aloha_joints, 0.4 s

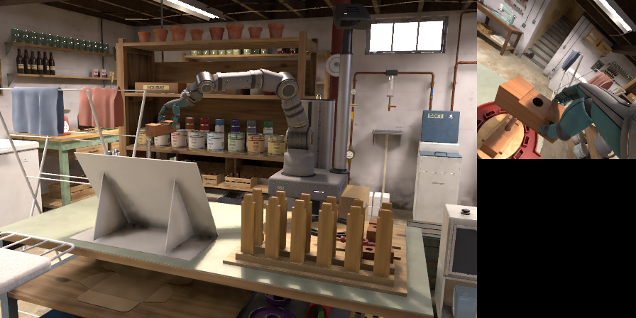R joints 2 31 -56 76 -12 47 63, 420 -429 329, 13 -25 -96, -16 -96 22, 40, tips 13 13 104, 20 65 105, 5 65 105. Torso joints 583. Base. Camera 1756 390 461, -92 -36 -17, -37 93 1
[0.028, 0.541, -0.969, 1.333, -0.208, 0.812, 1.106, 0.50, 0.013, 0.013, 0.104, 0.020, 0.065, 0.105, 0.005, 0.065, 0.105, 0.583, 0.000, 0.000, 0.000]

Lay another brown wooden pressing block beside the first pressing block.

[0.309, 0.664, -0.846, 1.035, -0.062, 0.888, 0.960, 0.31, 0.016, 0.041, 0.097, 0.019, 0.051, 0.102, 0.005, 0.052, 0.101, 0.583, 0.000, 0.000, 0.000]
